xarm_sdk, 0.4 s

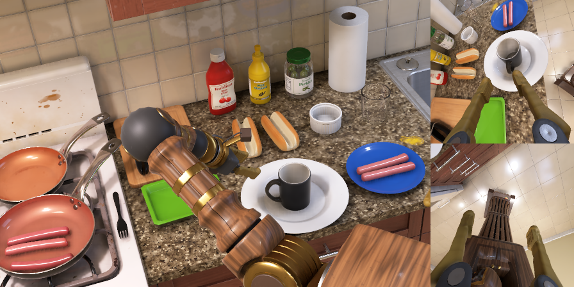R 364 33 329, 0 0 -100, 0 -100 0, 100. L 458 530 180, 64 -26 -72, -54 -82 -19, 40. Camera -622 -101 1291, 64 42 -64, 48 -87 -9
right.set_servo_cartesian([363.5, 33.1, 328.6, 179.8, 0.1, 0.0])
right.set_gripper_position(850)
left.set_servo_cartesian([457.7, 529.6, 179.9, -165.5, -42.0, -42.9])
left.set_gripper_position(340)

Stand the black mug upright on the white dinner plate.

right.set_servo_cartesian([363.6, 33.1, 329.0, 179.9, 0.0, 0.0])
left.set_servo_cartesian([457.0, 529.9, 181.8, -165.7, -42.0, -42.8])
